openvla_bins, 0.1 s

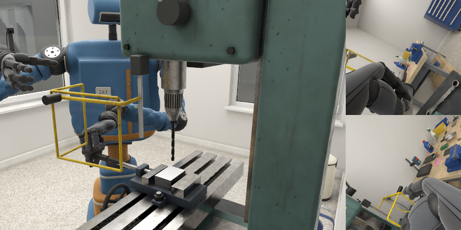R -347 -123 754, 98 16 -9, -14 39 -91, 96, tips 17 -13 122, 29 106 124, 6 107 125, -18 107 121. L -228 135 821, 16 92 -35, 48 24 84, 0, tips 15 -40 122, 24 -48 123, 6 -45 63, -14 -43 57. Camera 1356, 1 -96 -26

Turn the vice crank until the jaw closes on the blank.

128 128 128 128 128 128 255 128 128 128 128 128 128 128 128 128 128 128 128 129 140 132 128 128 128 0 128 129 128 128 127 128 128 128 128 128 128 128
